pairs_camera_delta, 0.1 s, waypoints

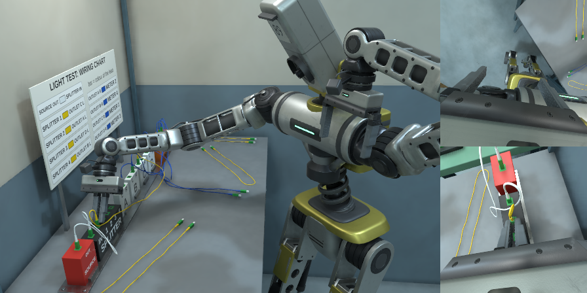R -348 207 1158, -6 98 -21, -99 -3 13, 7. L 268 -11 874, -7 92 39, -50 -37 78, 110. Base. Camera 726, -3 -92 -39

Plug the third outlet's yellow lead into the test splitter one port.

R: position x=+0 y=+2 z=+0 rotation rx=+0.2 ry=+0.0 rz=-0.1 grip=-7 | L: position x=+0 y=+0 z=+0 rotation rx=+0.0 ry=+0.3 rz=-0.5 | base forward=-1 left=+0 turn_left=+0.0
